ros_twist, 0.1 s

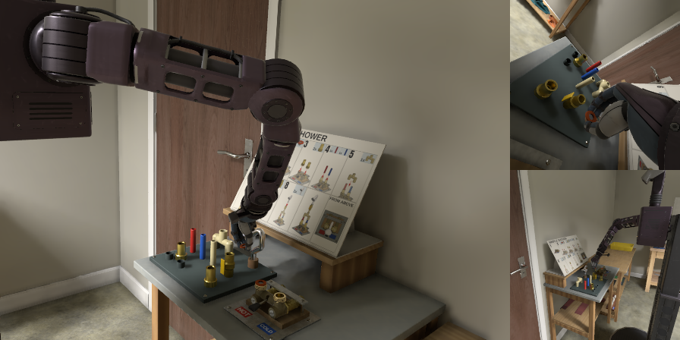R 468 -85 97, 22 -2 -98, 9 100 0, 14, tips 13 26 104, 20 53 105, 5 53 104, -8 35 49, -18 34 44. Base. Camera -124 -841 513, 61 76 -23, 79 -62 6

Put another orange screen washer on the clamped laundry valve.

twist: {linear: {x: -0.039, y: -0.254, z: -0.023}, angular: {x: 0.04, y: -0.03, z: -0.42}}
gripper: {position: 0.012}
thumb: {thumb_x: 0.000, thumb_y: 0.000, thumb_z: 0.000}
index: {index_x: 0.000, index_y: 0.000, index_z: 0.000}
middle: {middle_x: 0.000, middle_y: 0.000, middle_z: 0.000}
ring: {ring_x: -0.010, ring_y: -0.001, ring_z: 0.012}
little: {little_x: 0.000, little_y: 0.000, little_z: 0.000}
cmd_vel: {linear: {x: 0.000, y: 0.000}, angular: {z: 0.00}}
